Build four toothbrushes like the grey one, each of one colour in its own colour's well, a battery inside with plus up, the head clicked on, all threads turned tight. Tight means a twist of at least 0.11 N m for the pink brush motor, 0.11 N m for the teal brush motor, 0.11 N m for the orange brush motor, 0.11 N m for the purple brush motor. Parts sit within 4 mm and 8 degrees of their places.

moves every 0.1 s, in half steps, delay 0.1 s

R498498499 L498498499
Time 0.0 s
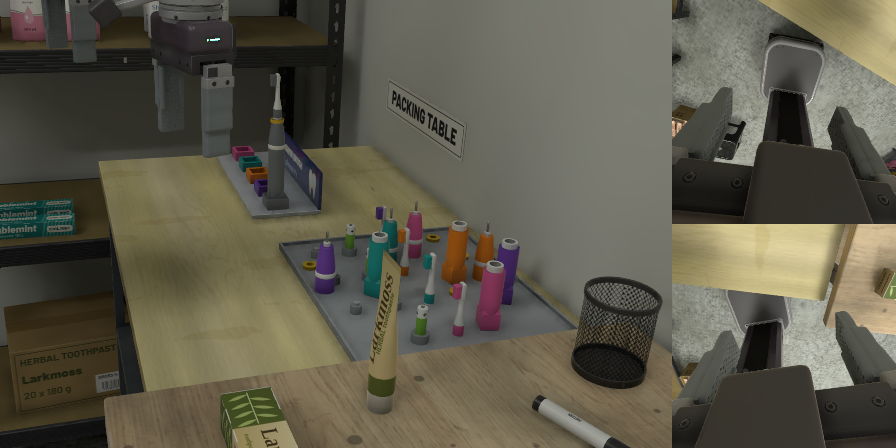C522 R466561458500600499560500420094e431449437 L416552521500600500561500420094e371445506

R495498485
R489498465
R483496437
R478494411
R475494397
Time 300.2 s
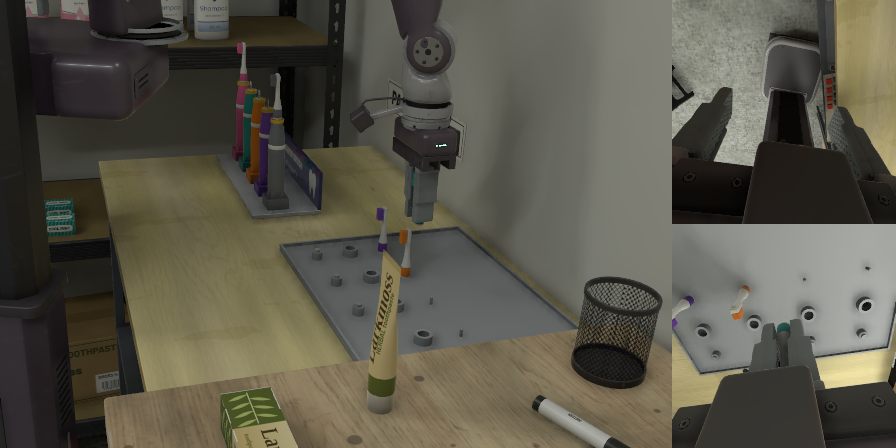C522 R534598508501600499535499407013e503481513 L368552599500600500600500497094e351446553

R425474581
R423482581
R424484579
R423484581502502501500
R423486581
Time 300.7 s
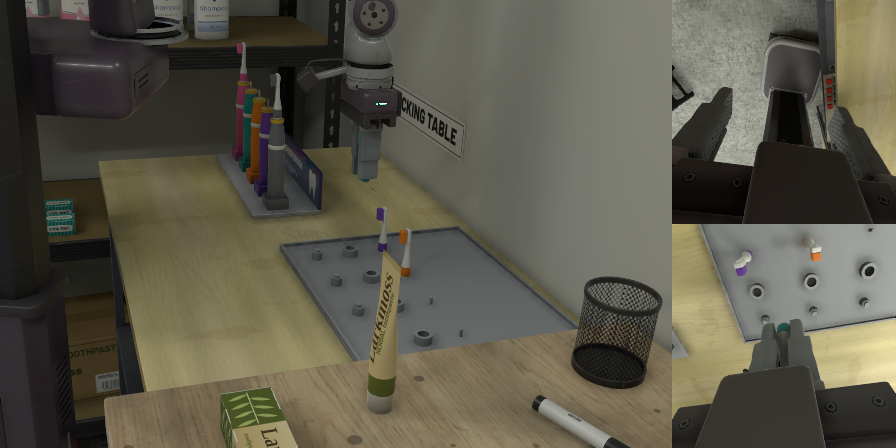C522 R515592529501600499535499406013e495469527 L368552599500600500600500497094e351446553

R423486581
R421486583
R421486583
R421484583
R421484583
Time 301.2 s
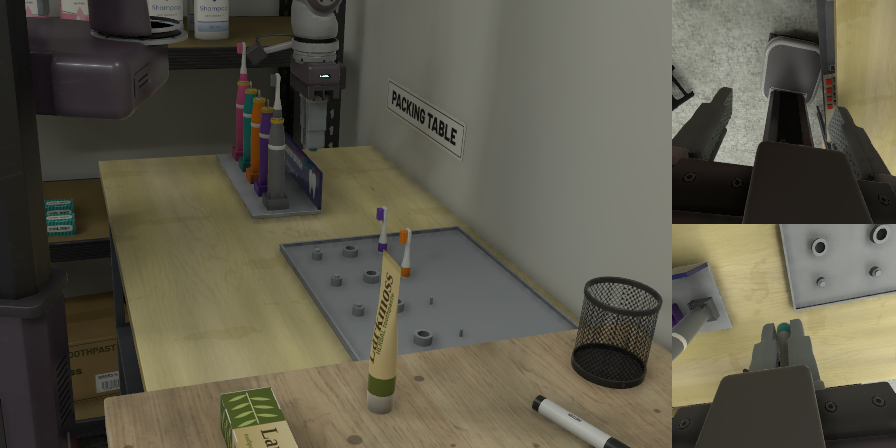C522 R495588550501600499534499406013e485463544 L368552599500600500600500497094e351446553

R421486583
R421486583
R421486583500502500500e430488555
R425484588e427494548
R429484590e433496545
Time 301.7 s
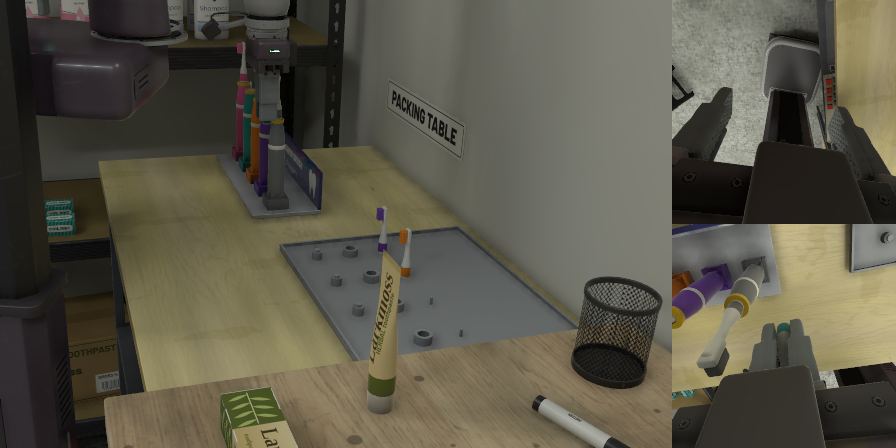C522 R476585572501600499533499406013e469459560 L368552599500600500600500497094e351447552

R436486594502500504500e446498544
R447486599e455504540
R461484603
R475484607
R488484608
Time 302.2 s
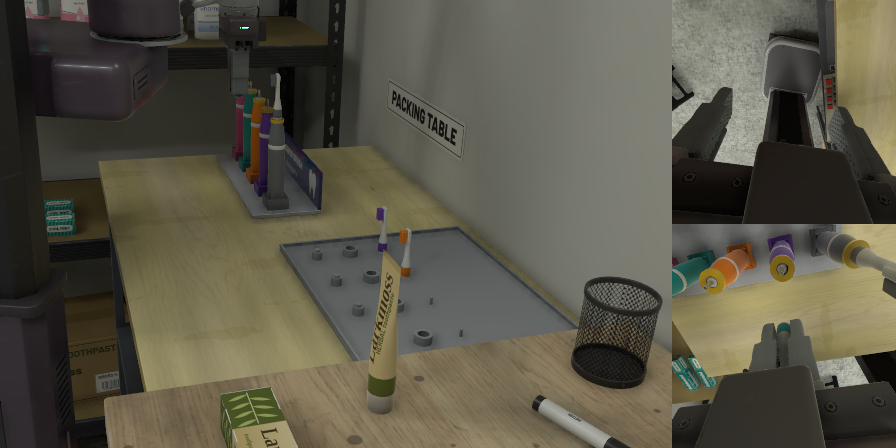C522 R463581598500600499533499406013e454459571 L368552599500600500600500497094e351447552

R503486608502502501500
R511488609
R516492602
R512502574
R508514543
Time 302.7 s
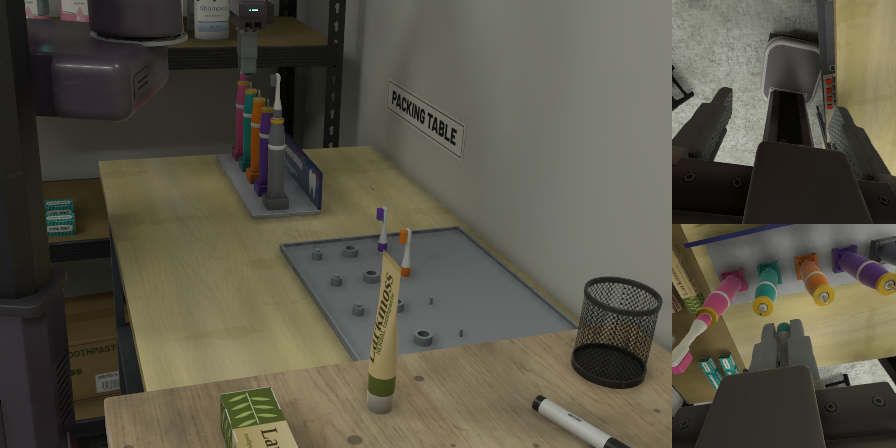C522 R465578625500600499532499405013e453467582 L368552599500600500600500497094e351447552

R503512518
hold
R498498499
hold
hold
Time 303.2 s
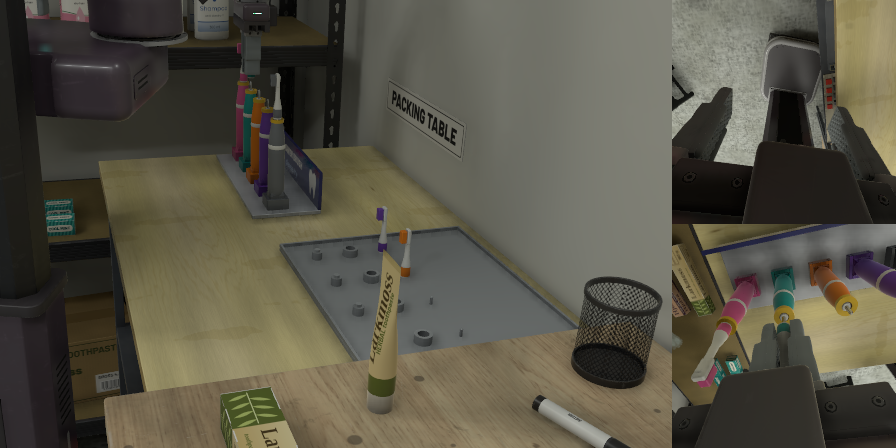C522 R465580629500600500532500405013e454470586 L368552599500600500600500497094e351447552

hold
R499502497
R499506497500498500500
R499506497
hold
hold
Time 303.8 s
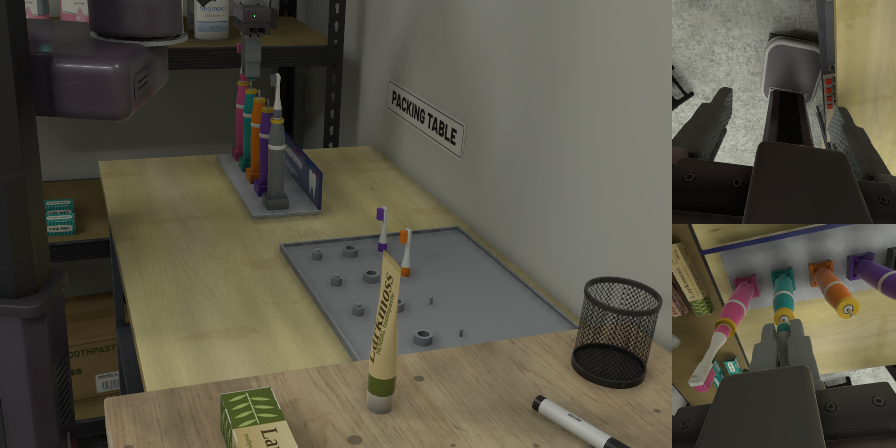C522 R465581629500600500533499406013e454471587 L368552599500600500600500497094e351447552

hold
hold
hold
R498498496
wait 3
R499500497
R499504497
R498510499
R498512499
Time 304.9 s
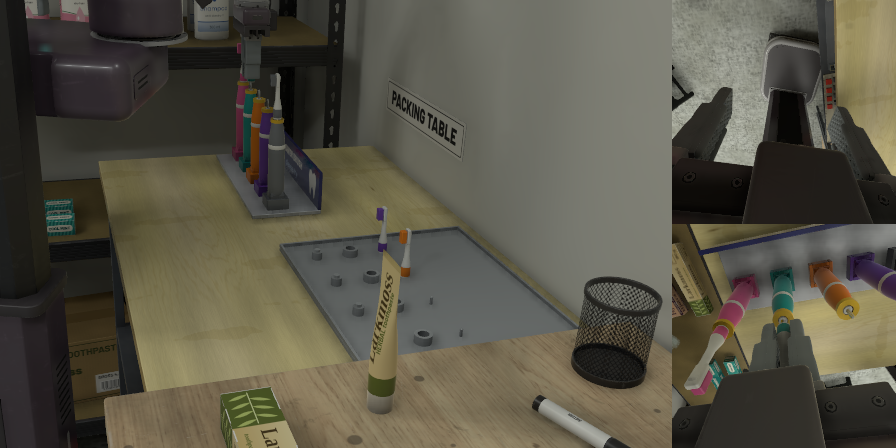C522 R465582629500600500533500406013e454471587 L368552599500600500600500497094e351447552

R499508497
hold
hold
hold
R499510497
R499516497
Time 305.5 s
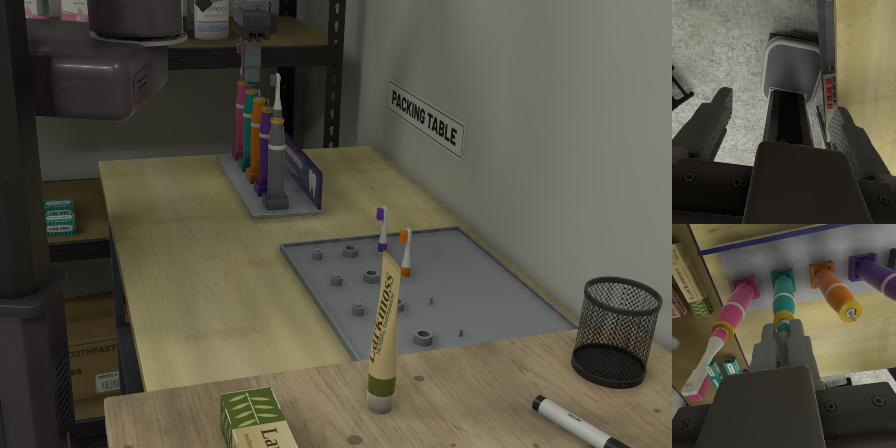C522 R465583629500600500533500406013e454472587 L368552599500600500600500497094e351447552

R499518497
R499520497
R499524494
R499528494
hold
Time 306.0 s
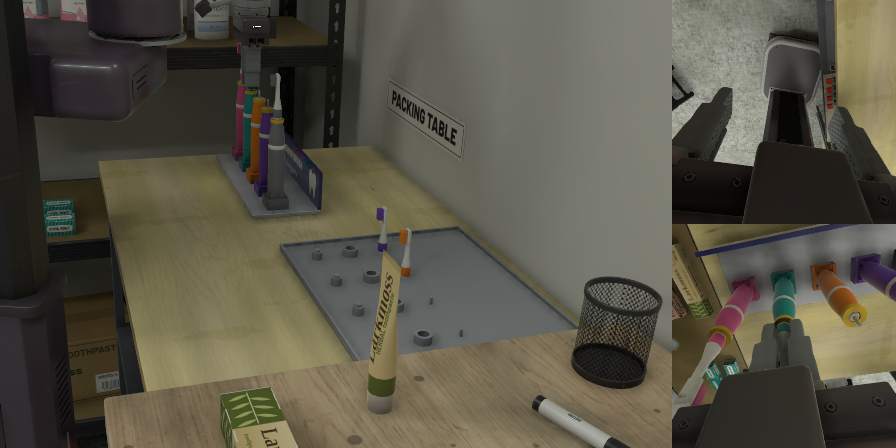C522 R465586629501600500533500406013e454474589 L368552599500600500600500497094e351447552

hold
R500510496
R500500496499500502514
R499498497
hold
hold
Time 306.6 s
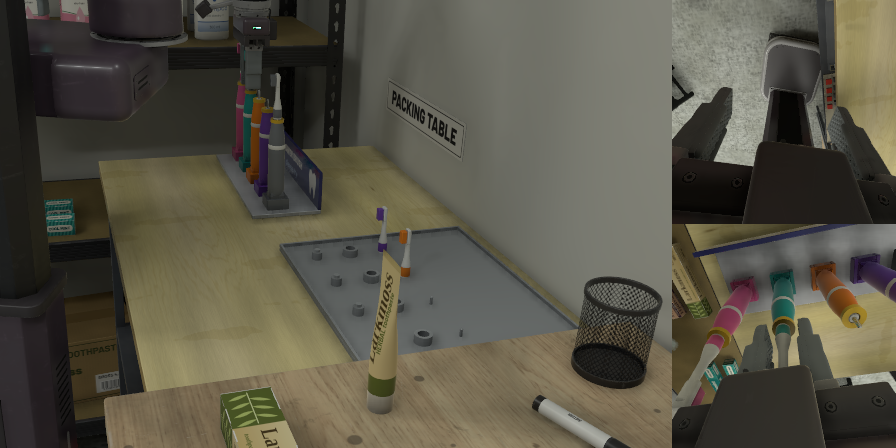C522 R465586629500600500533500406027e454474588 L368552599500600500600500497094e351447552

R496494495
R479492492
R461492487
R450490482
R448486474
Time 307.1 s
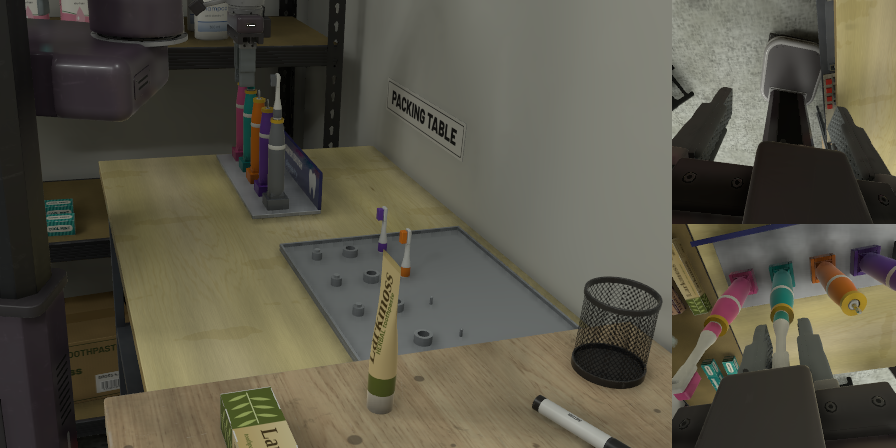C522 R461585628500600500533500406027e452472588 L368552599500600500600500497094e351447552

R463480453
R481478429
R492488408
R497502392
R503512386
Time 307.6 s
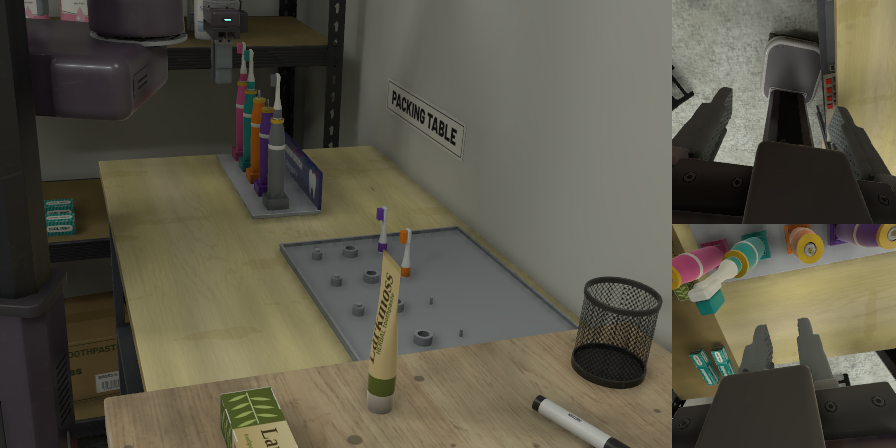C522 R453581613500600501533500406027e447464579 L368552599500600500600500497094e351447552

R512516387498500499500
R525518390
R539518394
R554516399
R564516406
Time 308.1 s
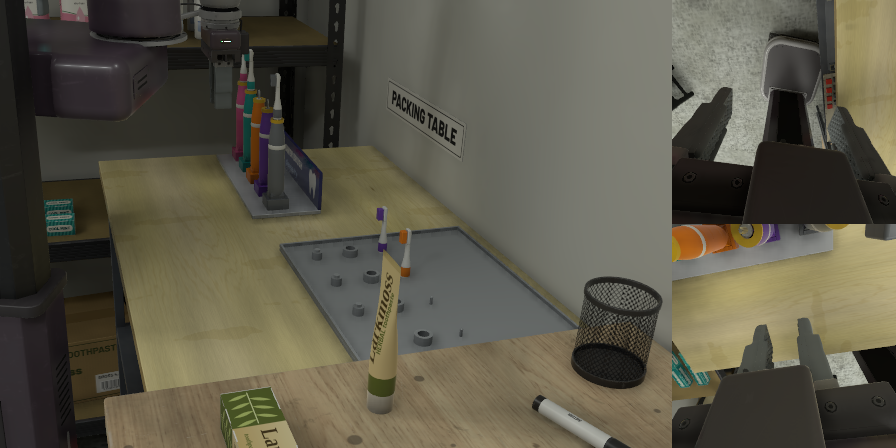C522 R457585587500600501533501406027e453461570 L368552599500600500600500497094e351447552

R567514420
R566512433
R574510440
R583510436
R592510433e542516422 Le500498500
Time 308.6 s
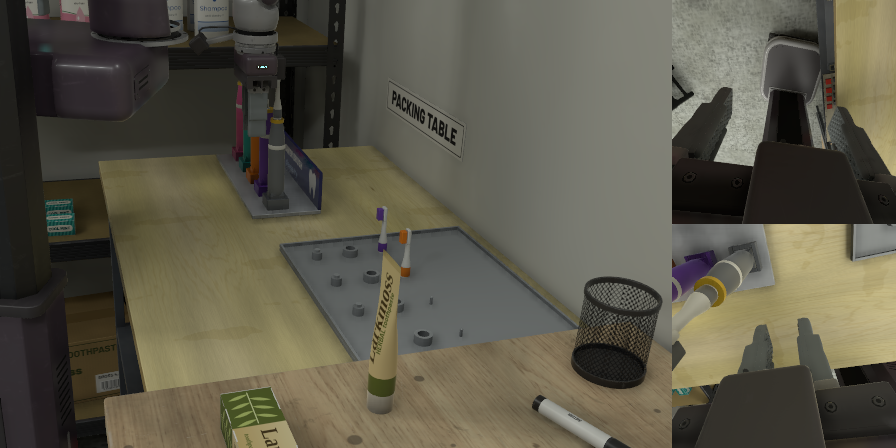C522 R473590566499600501533501406027e473464560 L368552599500600500600500497094e351447552

R596510431498500496500e544514426
R595508432e545516429
R595510432e544520431
R598510432e537524431
R594512430e540526437
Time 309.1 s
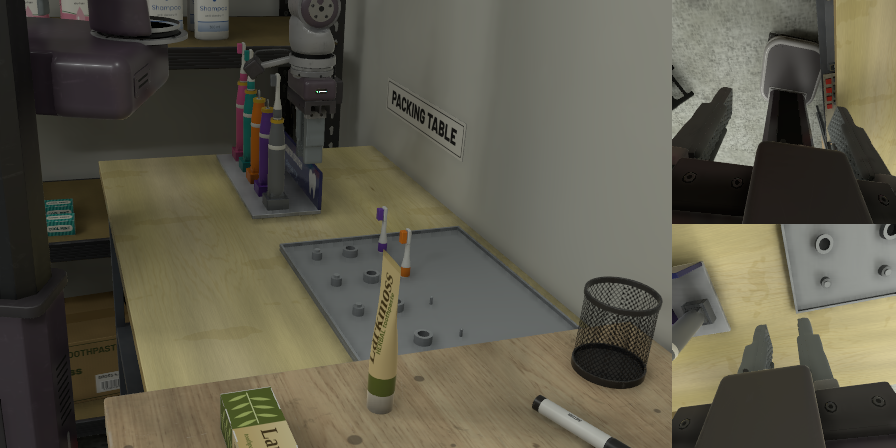C522 R498595547500600500533500406027e488469543 L368552599500600500600500497094e351446553

R591514427e541528443
R591516427e538534448 Le501500498
R590518429
R588524432
R574530443498498499500
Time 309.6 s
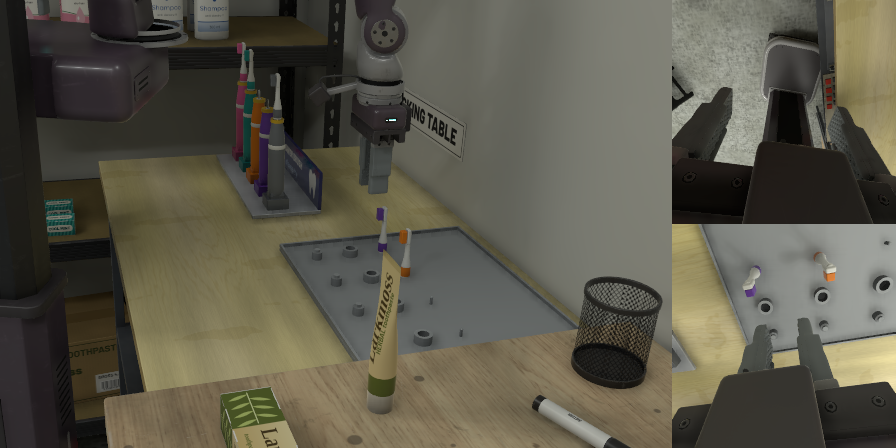C522 R523599528499600501533501406027e498477528 L368552599500600500600500497094e351446553

R548536462
R523532479
hold
R501502498
hold
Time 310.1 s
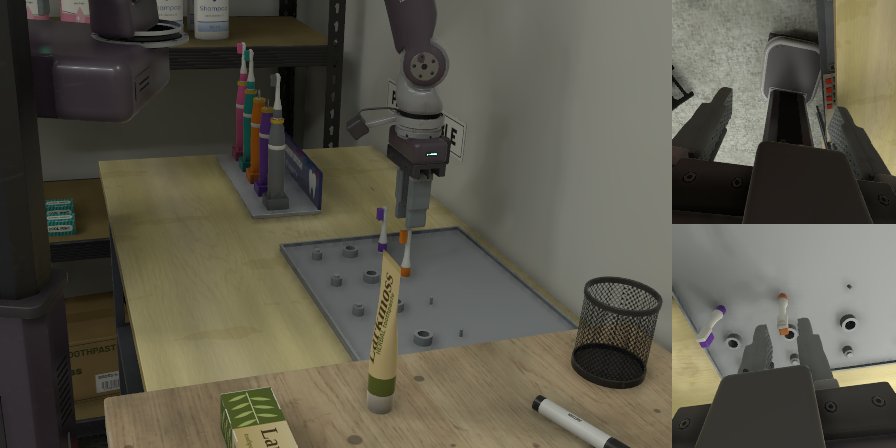C522 R534607520499600500534500406027e505487522 L368552599500600500600500497094e351446553

hold
hold
hold
R499498502
R499498502
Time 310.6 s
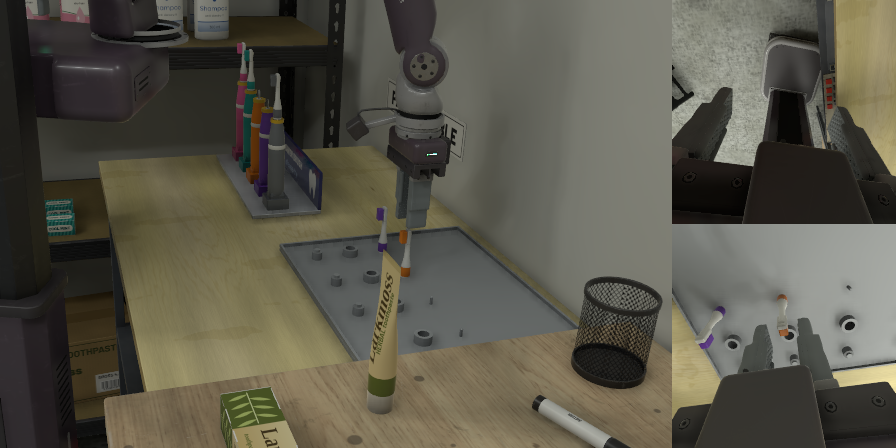C522 R535607520500600500534500406027e505487522 L368552599500600500600500497094e351446553

hold
hold
R497514501
R496532502
R497552501
R497564501
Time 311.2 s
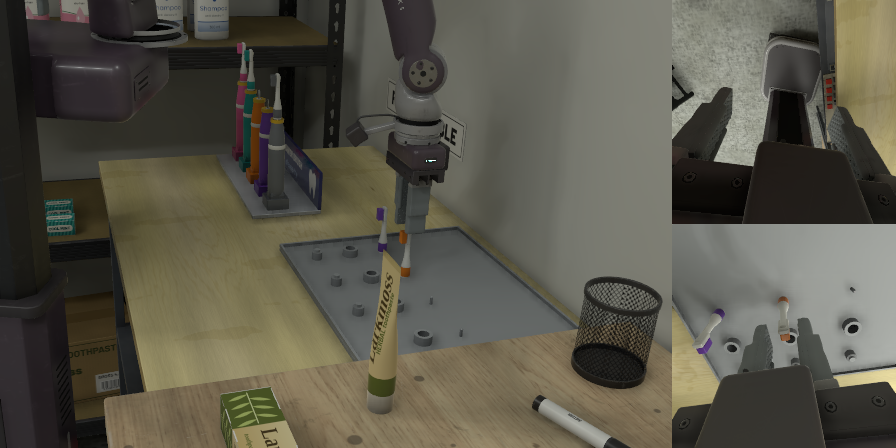C522 R535610520500600500534500406027e506490522 L368552599500600500600500497094e351446553

R497564501
R497556501
R498540499
R498522499
R497508501
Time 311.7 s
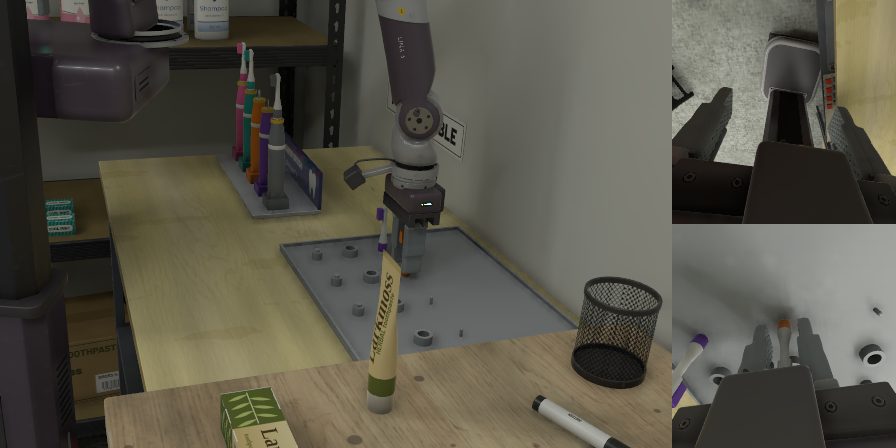C522 R534625520499600500534500406027e510504522 L368552599500600500600500497094e351446553

hold
hold
R498498499500500500473
hold
hold
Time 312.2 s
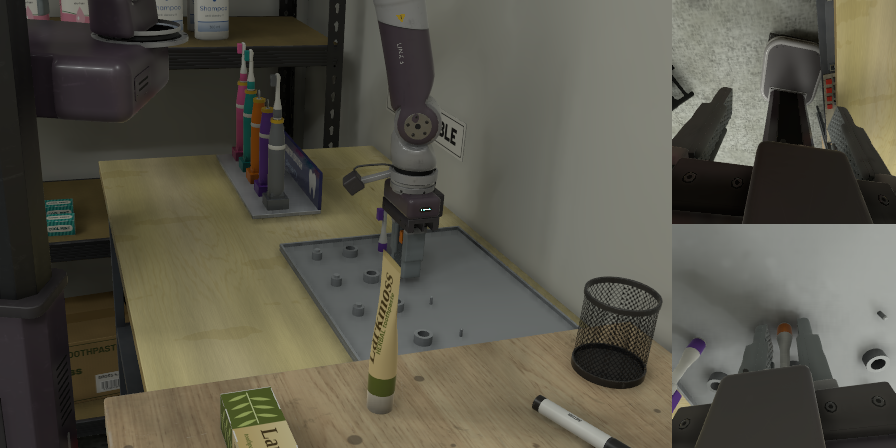C522 R534627520500600500534500406013e510505522 L368552599500600500600500497094e351446553

hold
R498494499
R498478499
R497456501
R496432502
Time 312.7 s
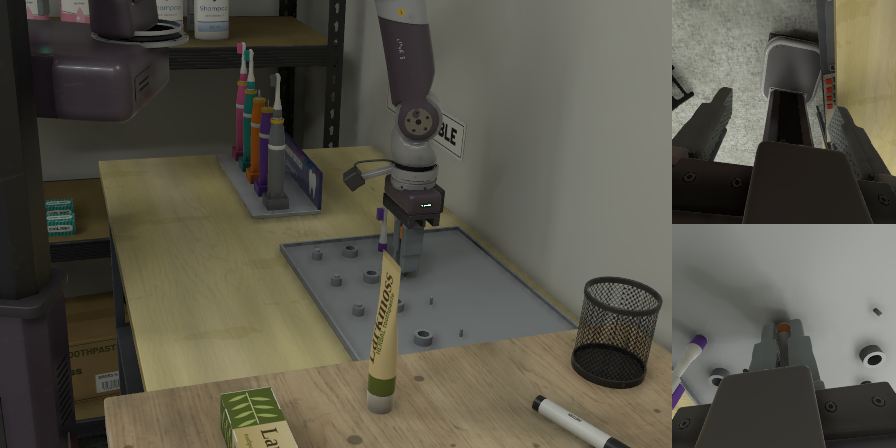C522 R535624520500600500534500406013e510503522 L368552599500600500600500497094e351446553

R491414506
R480404516500502500500
R467404529
R449418543
R434436555
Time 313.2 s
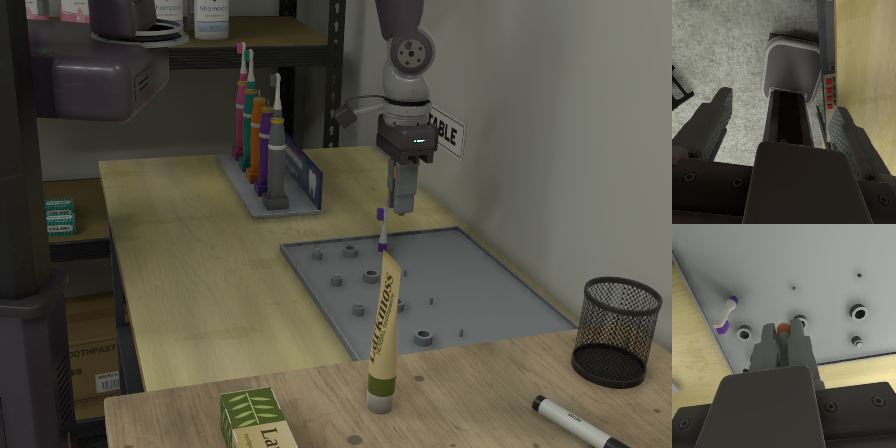C522 R531604523501600500533499406013e502483525 L368552599500600500600500497094e351446553

R423454562
R419470567
R416478570
R415482571
R413482570
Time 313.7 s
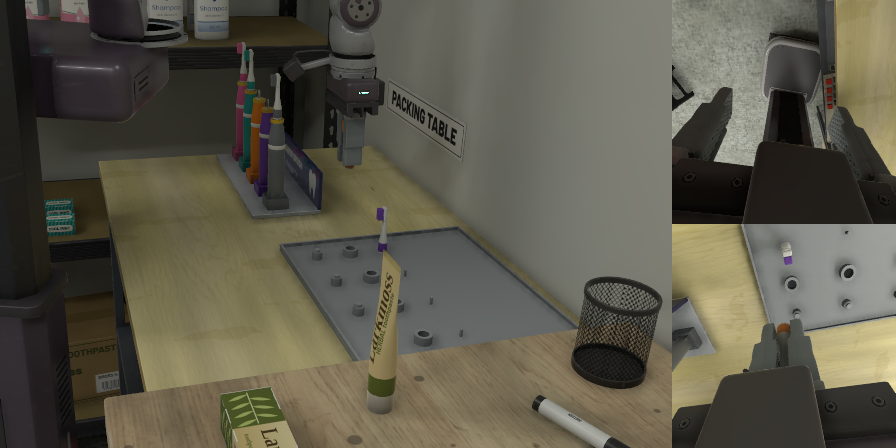C522 R509592542501600499533499406013e489469536 L368552599500600500600500497094e351446553

R412482572
R412482572
R413482570
R413482573
R415482574
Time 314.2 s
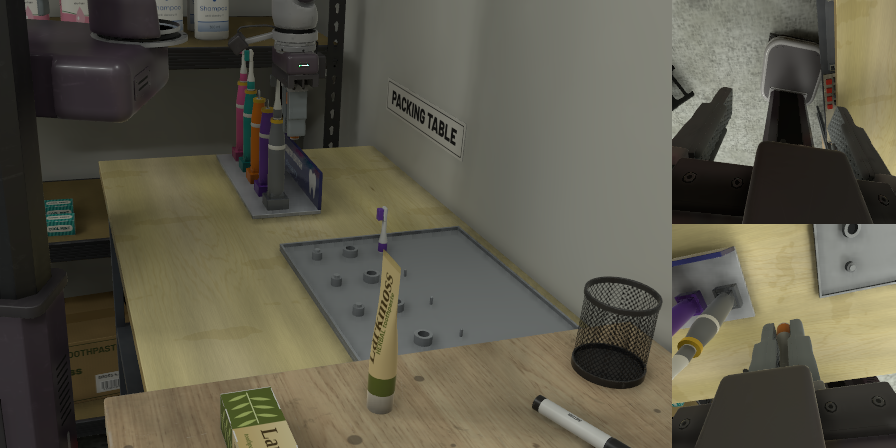C522 R489588558501600499533499406013e475463550 L368552599500600500600500497094e351446553

R421480580502502504500
R427480586
R437480592
R451480597
R471480602
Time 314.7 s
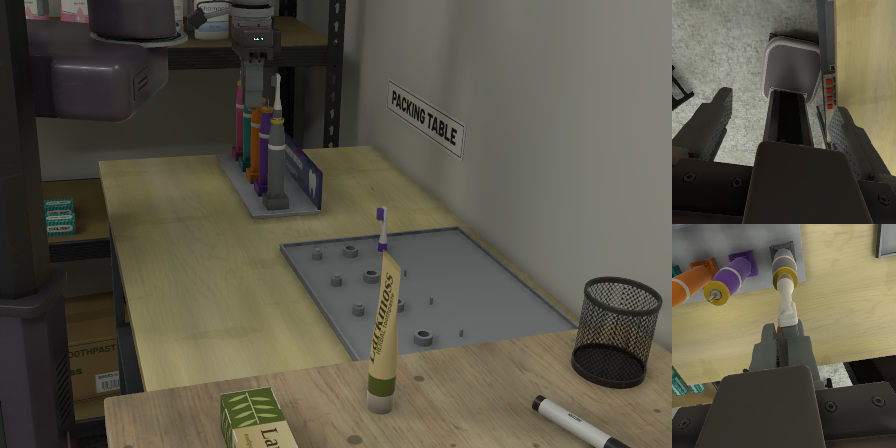C522 R471583580501600499533499405013e459459562 L368552599500600500600500497094e351446553

R490480605
R506482606
R518488599
R515502573
R510514544
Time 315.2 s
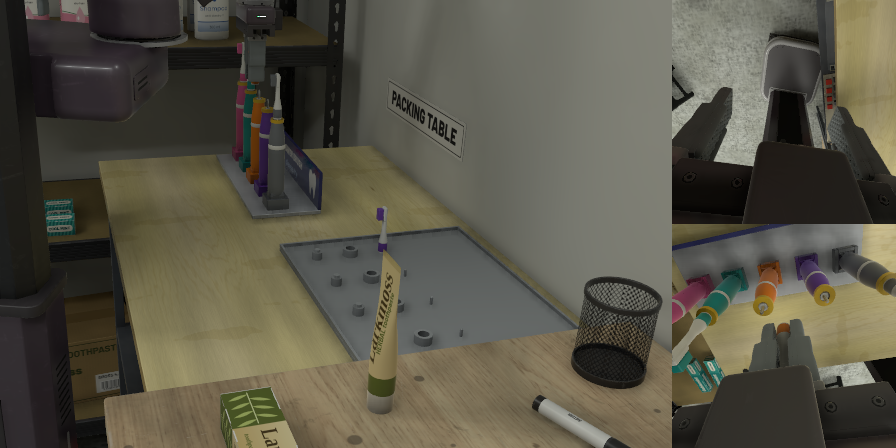C522 R470578609500600499533499405013e456463573 L368552599500600500600500497094e351446552

R504512519
hold
hold
hold
hold
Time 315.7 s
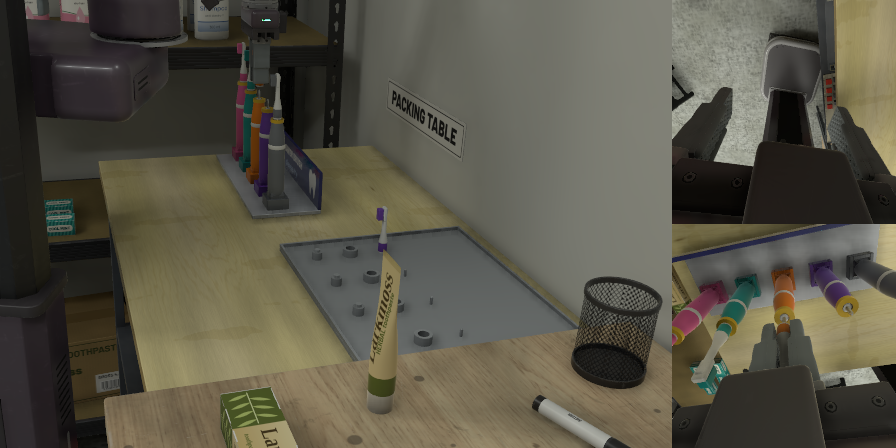C522 R471580613500600500532500405013e457466577 L368552599500600500600500497094e351446552

hold
R498502499
R498504496
R498504496
hold
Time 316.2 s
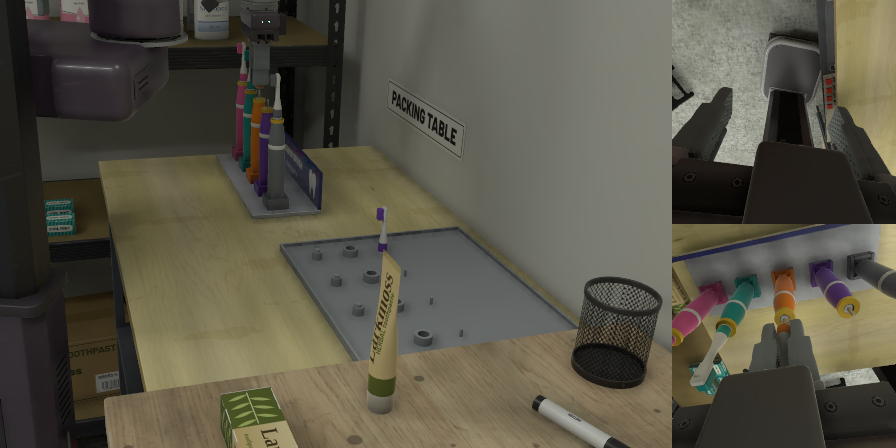C522 R471581613500600500532500405013e457466577 L368552599500600500600500497094e351446552

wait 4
R498496496
hold
hold
hold
R499502497
R501506498
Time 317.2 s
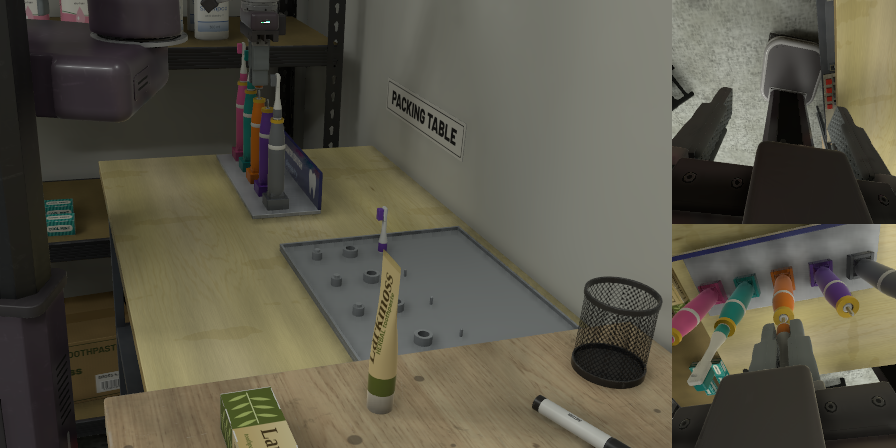C522 R470581613500600500532500405013e457466577 L368552599500600500600500497094e351446552

R501512498
R498514499
R498508499
hold
hold
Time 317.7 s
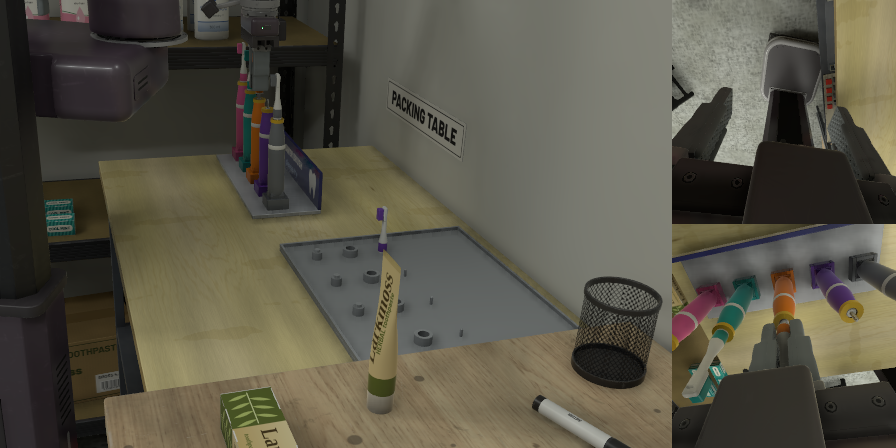C522 R471584613500600500532500405013e457468578 L368552599500600500600500497094e351446552

hold
R499508497
R499514497
R499518497
R498520496
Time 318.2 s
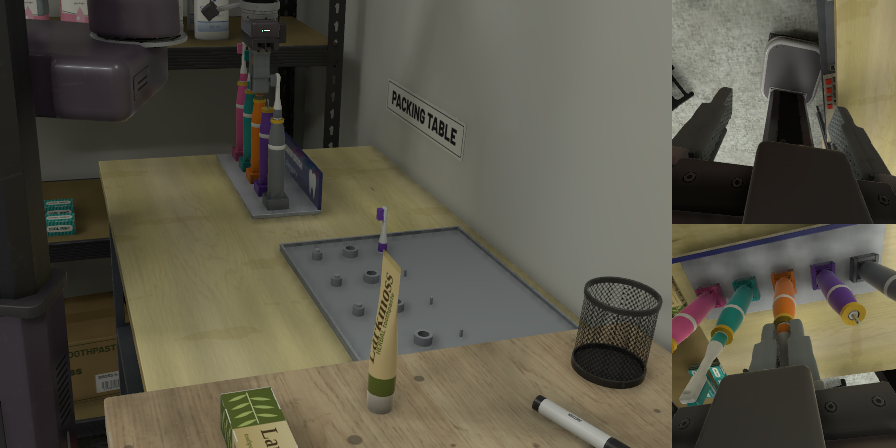C522 R471585613500600500532500405013e458469579 L368552599500600500600500497094e351446553

R499524494
R500526496
hold
hold
hold
R499510497
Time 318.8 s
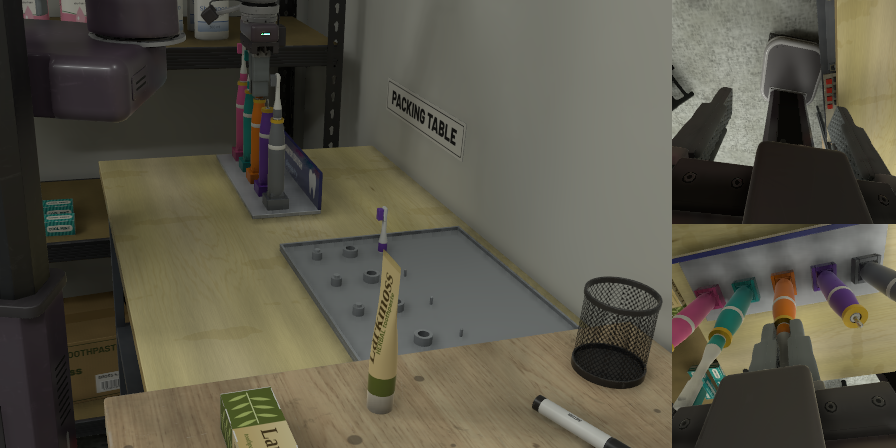C522 R471586613501600500532500405013e458470580 L368552598500600500600500497094e351446553

R499500497499500502514
R499498497
hold
hold
R496496495
